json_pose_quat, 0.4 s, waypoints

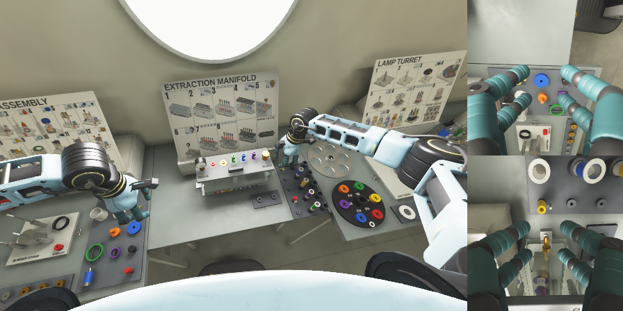R 510 -245 101, -1 9 -100, -100 -9 1, 31, tips 19 -23 131, 19 24 131, -19 23 131, -19 -24 131. L 317 243 220, 0 0 -100, -99 -12 0, 32, tips 19 24 131, 19 -24 131, -19 -24 131, -19 23 131. Base. Head -5 55. Camera 126 -6 717, 57 -5 -82, -9 -100 0
{"right": {"position": [0.510, -0.245, 0.101], "rotation": [0.026, -0.737, 0.674, 0.034], "gripper": 0.031, "thumb": [0.019, -0.023, 0.131], "index": [0.019, 0.024, 0.131], "middle": [-0.019, 0.023, 0.131], "ring": [-0.019, -0.024, 0.131]}, "left": {"position": [0.317, 0.243, 0.220], "rotation": [0.000, -0.749, 0.662, -0.002], "gripper": 0.032, "thumb": [0.019, 0.024, 0.131], "index": [0.019, -0.024, 0.131], "middle": [-0.019, -0.024, 0.131], "ring": [-0.019, 0.023, 0.131]}, "base": [0.000, 0.000, 0.000], "head": [-0.089, 0.961]}

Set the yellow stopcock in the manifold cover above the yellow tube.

{"right": {"position": [0.510, -0.244, 0.041], "rotation": [0.028, -0.737, 0.674, 0.031], "thumb": [0.019, -0.024, 0.131], "index": [0.019, 0.024, 0.132], "middle": [-0.019, 0.024, 0.131], "ring": [-0.019, -0.023, 0.131]}, "left": {"rotation": [0.000, -0.749, 0.662, -0.003], "middle": [-0.019, -0.023, 0.131], "ring": [-0.019, 0.024, 0.131]}, "head": [-0.092, 0.960]}
